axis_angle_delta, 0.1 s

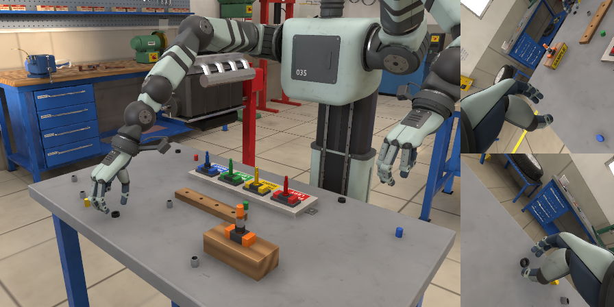R 696 -147 30, 0 1 -100, 100 0 0, 33, tips 13 16 105, 20 62 105, 5 62 105, -8 34 55. L 433 349 154, -1 0 -100, -97 26 1, 34, tips 13 -16 104, 20 -62 105, 5 -63 105, -9 -34 55. Base. Camera 1074 538 411, -70 -63 -34, -67 74 0

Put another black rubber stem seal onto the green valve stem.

right position: 0.0 0.1 -0.3; rotation: 0.59 -0.60 -0.54 0.1; gripper: 3.3; thumb: 0.0 0.0 0.0; index: 0.0 -0.1 0.0; middle: 0.0 0.0 0.0; ring: 0.0 0.0 0.0
left position: 0.0 0.0 0.0; gripper: 3.4; thumb: 0.0 0.1 0.0; index: 0.0 0.0 0.0; middle: 0.0 0.0 0.0; ring: 0.1 0.1 0.0
base: 0.0 0.0 0.0
